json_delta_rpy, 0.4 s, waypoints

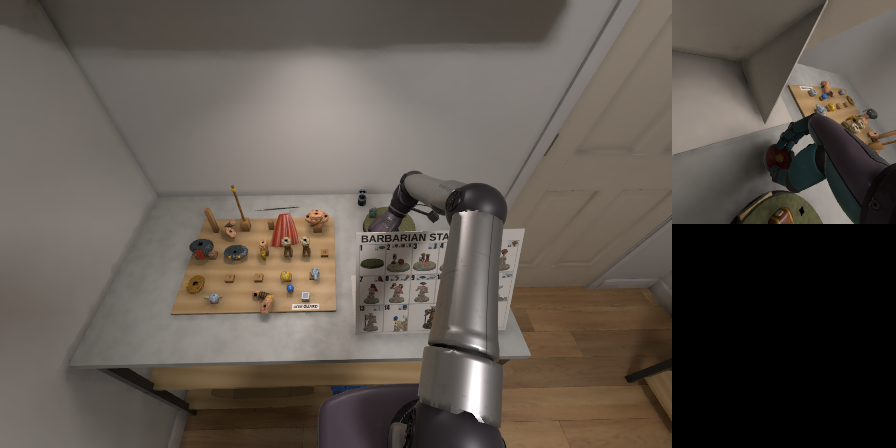R 594 -18 49, 0 0 -100, -64 77 0, 29, tips 16 24 124, 23 65 124, 6 72 126, -10 42 57, -22 42 51. Base. Camera 22 151 828, 66 -2 -75, -3 -100 0

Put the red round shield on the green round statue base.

{"arm": {"position": {"x": -0.1, "y": 0.3, "z": 11.2}, "rotation": {"roll": 0.0, "pitch": 0.1, "yaw": 0.0}, "grip": 0.15, "thumb": {"thumb_x": 0.1, "thumb_y": 9.6, "thumb_z": -2.0}, "index": {"index_x": -0.6, "index_y": -0.1, "index_z": 0.3}, "middle": {"middle_x": -0.2, "middle_y": -7.0, "middle_z": -2.5}, "ring": {"ring_x": -0.1, "ring_y": 0.1, "ring_z": -0.1}, "little": {"little_x": 0.3, "little_y": -0.2, "little_z": 0.2}}, "base": {"forward": -0.1, "left": 0.0, "turn_left": 0.0}}
